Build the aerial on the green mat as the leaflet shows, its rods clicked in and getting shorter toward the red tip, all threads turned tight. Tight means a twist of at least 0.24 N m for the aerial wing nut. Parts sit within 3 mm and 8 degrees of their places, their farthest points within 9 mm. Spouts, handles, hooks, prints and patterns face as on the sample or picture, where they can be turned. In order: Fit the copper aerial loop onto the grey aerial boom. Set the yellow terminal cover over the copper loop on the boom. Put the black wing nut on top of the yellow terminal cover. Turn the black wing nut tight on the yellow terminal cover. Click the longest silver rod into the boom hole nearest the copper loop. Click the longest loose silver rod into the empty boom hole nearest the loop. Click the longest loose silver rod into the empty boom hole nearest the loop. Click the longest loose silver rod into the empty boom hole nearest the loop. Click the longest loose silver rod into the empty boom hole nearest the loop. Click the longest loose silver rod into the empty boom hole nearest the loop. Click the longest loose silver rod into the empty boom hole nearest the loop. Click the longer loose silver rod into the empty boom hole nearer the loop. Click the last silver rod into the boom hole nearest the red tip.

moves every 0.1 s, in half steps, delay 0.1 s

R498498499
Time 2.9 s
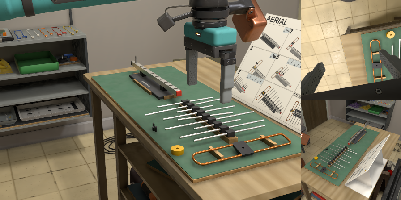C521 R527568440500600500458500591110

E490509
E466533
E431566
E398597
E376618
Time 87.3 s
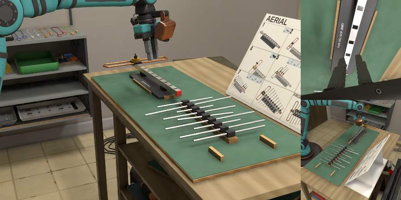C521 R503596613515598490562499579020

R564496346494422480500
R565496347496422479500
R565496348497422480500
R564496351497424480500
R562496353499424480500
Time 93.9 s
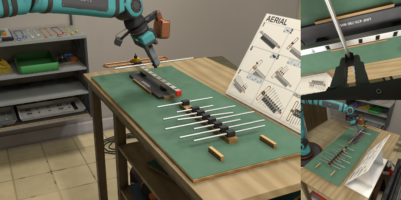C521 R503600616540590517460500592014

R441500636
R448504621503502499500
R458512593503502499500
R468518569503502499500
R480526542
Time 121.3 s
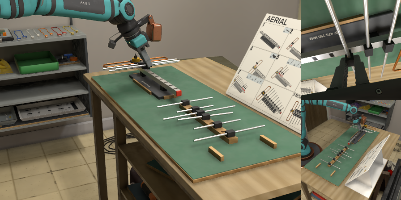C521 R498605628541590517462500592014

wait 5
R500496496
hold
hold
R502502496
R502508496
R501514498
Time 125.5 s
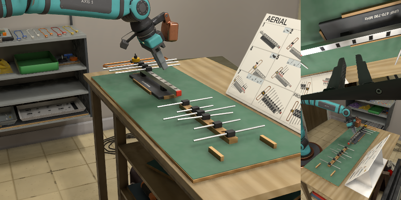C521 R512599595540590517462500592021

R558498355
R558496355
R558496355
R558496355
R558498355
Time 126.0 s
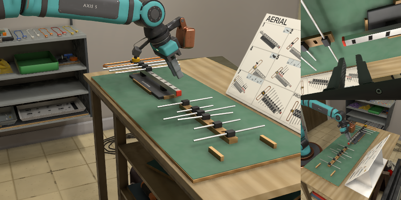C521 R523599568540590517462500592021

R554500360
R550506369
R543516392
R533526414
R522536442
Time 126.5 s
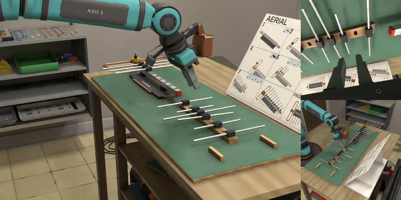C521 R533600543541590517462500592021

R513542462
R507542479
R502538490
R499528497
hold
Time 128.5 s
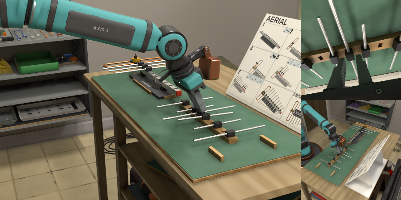C521 R536615535541590517462500592021

hold
hold
hold
hold
R497498501500500500479
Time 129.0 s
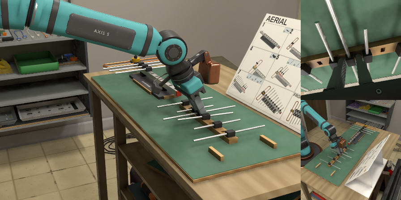C521 R536617535541590517462500592021

hold
hold
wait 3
R498494499
R498482499
R498468499
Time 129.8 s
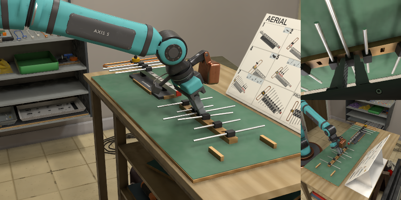C521 R536617535541590517462500592014

R497448501
R496434505
R488418523
R479412545
R465426581
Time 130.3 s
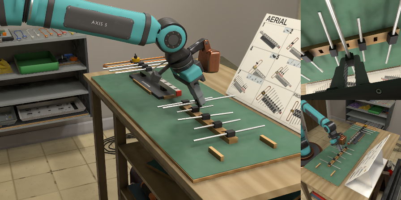C521 R536607537541590517462500592014

R452448610
R445472633
R439486644
R437494647
R435496648
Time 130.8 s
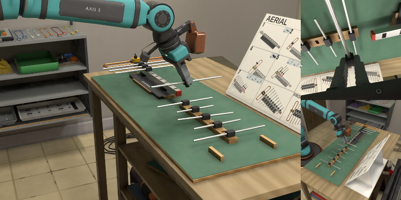C521 R527599558541590516462501593014

R435498648
R435498648
R434498650
R437498649
R437498649
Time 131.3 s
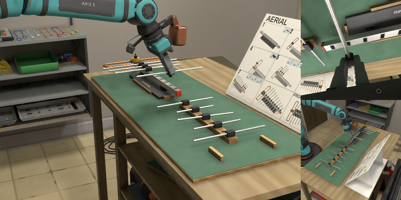C521 R516599586541590516462501593014

R438498645
R440500635
R447504619
R457512595
R469520570
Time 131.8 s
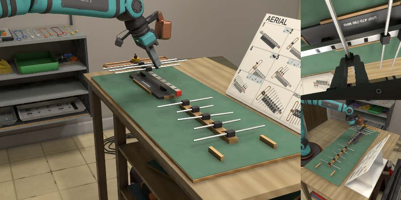C521 R505600612541590516462501592014

R480526544
R489528521
R494522508
hold
hold
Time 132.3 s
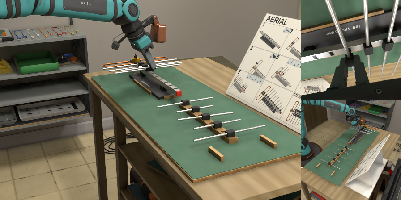C521 R502605619541590517462500592014

R499500497
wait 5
R500496496
hold
hold
R500502496
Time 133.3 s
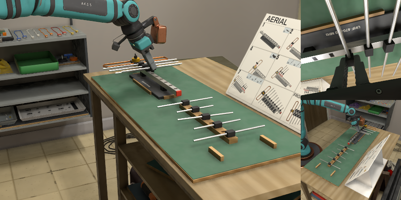C521 R502605619541590517462500592014

R500508496
R500514496
R500518496
R499524497
R499528497
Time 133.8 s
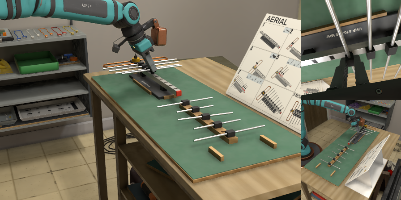C521 R502608619541590517462500592014

R500532496
R500532496
R500534496
R500532496
R500522496
R500512496
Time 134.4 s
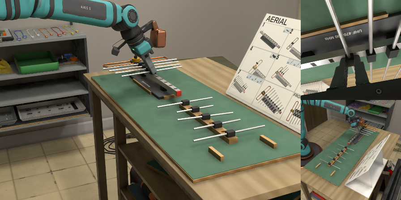C521 R502609619542589518462499592014

R500502496
R500494496
R500492496
hold
hold
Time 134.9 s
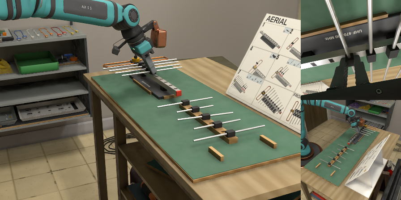C521 R502609619541590517462500592014

R500492496500502500500
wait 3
R500492496500502500510
R500492496500500500507
hold
R498496499500500500500
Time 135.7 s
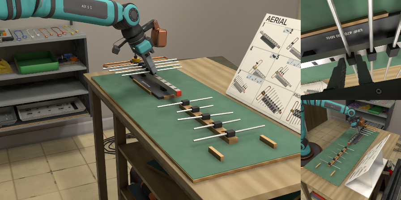C521 R502608619541590517462500593021

R498494499
R499482497
R500466496
R505450483
R512442464
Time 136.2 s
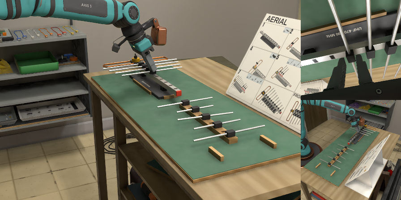C521 R502606619541590517462500593021

R528450427
R543464394
R554480369
R559490356
R559496351
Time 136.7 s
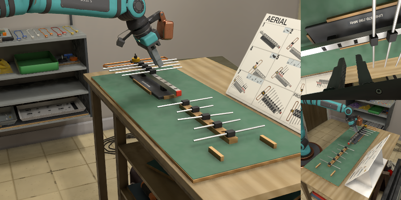C521 R508599603540590517462500593021

R560496347
R560496347
R560496347
R560496347
R560498347498498499500
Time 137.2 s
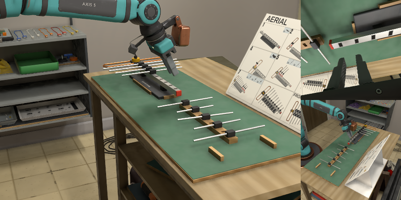C521 R520599576540590517462499593021

R560498348
R561498348
R561498350
R559498349
R559498349
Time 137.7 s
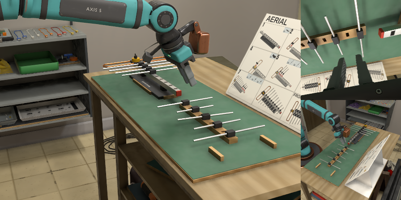C521 R531599547540590517461500592021

R560498347
R562496348
R561498350
R557500355
R553504364
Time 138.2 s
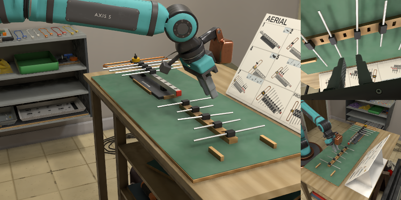C521 R543599519540590517461500592021

R545512382501500498500
R536524404
R525534435
R515542459498500499500
R507544479
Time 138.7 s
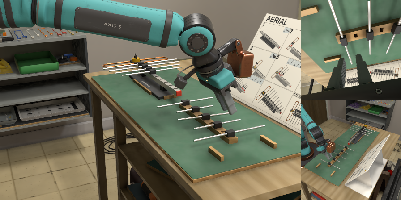C521 R551603500541590518461499592021

R502540490
R499528497
R498516499
hold
hold
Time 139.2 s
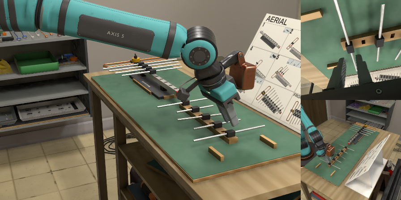C521 R552609498541590517461500592021

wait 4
R497496503
R496496505
hold
hold
hold
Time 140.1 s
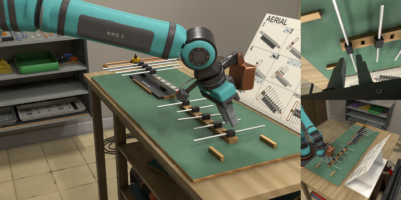C521 R552609498541590517461500592021

hold
R497508501
R497518501500502500500
R499530502
R499536502
R499534502
R497530501
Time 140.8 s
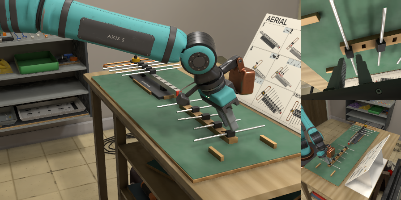C521 R552613498541590517462500592021

hold
hold
hold
R498498499
hold
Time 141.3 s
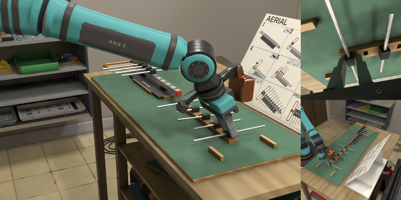C521 R552617498541590517462500592021

hold
hold
R497498501500500500479
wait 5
R497496501
R497484501
R497468501
